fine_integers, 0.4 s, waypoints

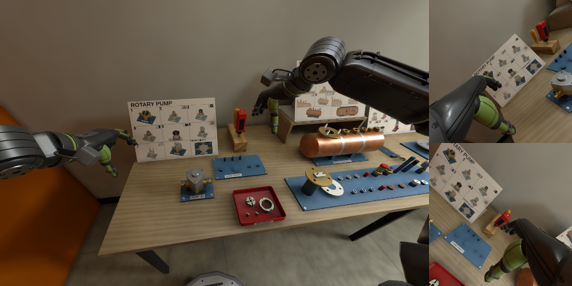R 496 -234 302, 0 0 -100, 99 16 0, 96, tips 15 -12 123, 21 105 125, 4 106 125, -13 106 122, -28 104 102. L 438 216 251, 25 -7 -97, -93 25 -26, 92, tips 15 7 124, 23 -100 126, 6 -100 125, -10 -40 66, -21 -39 60. Base. Head -8 40. Camera 106 -12 557, 76 -11 -65, -14 -99 0
49646,-23424,30152,20322,23955,15,9600,1474,-1245,12289,2110,10460,12461,355,10636,12513,-1277,10627,12195,-2818,10407,10241,43822,21598,25107,-18001,23594,-3117,9171,1517,661,12445,2347,-9999,12555,604,-10022,12549,-982,-4004,6587,-2122,-3891,5967,0,0,0,-1380,7016

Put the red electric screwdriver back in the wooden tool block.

done
